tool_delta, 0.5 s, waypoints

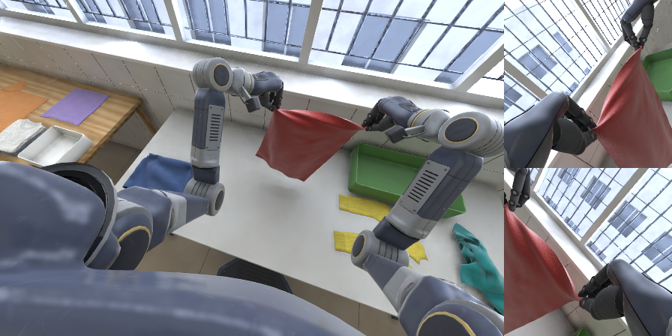R 337 398 384, -5 94 34, -13 -34 93, 0, tips 15 40 125, 23 50 126, 5 42 123, -12 47 121, -28 49 110. L 71 399 465, 29 94 19, -79 35 -51, 0, tips 15 -38 124, 21 -51 126, 4 -49 125, -13 -47 121, -28 -49 109. Base. Head 17 59. Camera 1619, 0 86 51, 100 0 0

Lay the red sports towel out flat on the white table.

R488597551504504490500t504532484i496480490m500496498r500500500l500500500 L418471589496497490500t504469484i498521490m501509495r500500500l500500500 B500500500
